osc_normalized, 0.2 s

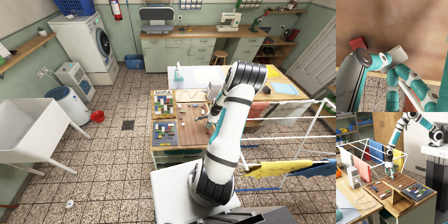R 465 -280 55, 0 1 -100, 57 -82 -1, 11, tips 0 -15 146, 101 -33 139, 7 11 146, -7 11 146, -101 -32 140. Base. Camera 16 166 885, 61 -15 -78, -24 -97 0

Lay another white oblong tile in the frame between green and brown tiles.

[0.003, 0.268, 0.060, -0.007, 0.001, -0.130, 1.00, 0.000, 0.006, -0.006, -0.033, 0.009, 0.018, -0.005, -0.007, -0.007, 0.007, -0.007, -0.007, 0.010, -0.002, 0.008, 0.000, 0.000, 0.000]
